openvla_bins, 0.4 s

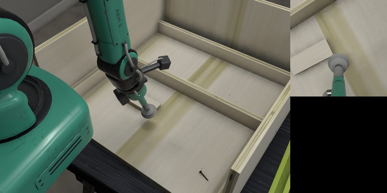R 10 41 874, 24 42 88, 48 74 -48, 40. Camera 737, -1 -69 -72

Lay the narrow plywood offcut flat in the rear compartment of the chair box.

114 106 158 128 112 112 255
